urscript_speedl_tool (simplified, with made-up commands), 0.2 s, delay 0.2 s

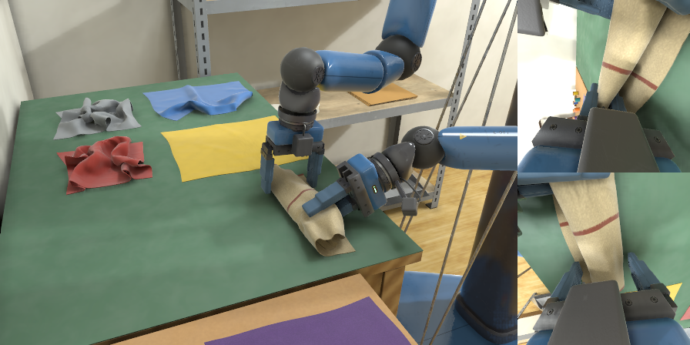R 52 486 795, -8 100 -3, -94 -9 -34, 86. L 89 480 677, -86 41 -31, 39 91 13, 23. Base. Camera 1312, -1 50 86, 100 2 0

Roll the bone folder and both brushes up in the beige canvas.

right: speedl(in_tool([0.000, 0.003, 0.000, 0.22, -0.01, 0.00]), a=5)
right: rq_move(35)
left: speedl(in_tool([0.000, 0.000, 0.000, 0.00, 0.00, 0.00]), a=5)
left: rq_move(205)
set_base([0.000, 0.000, 0.00])
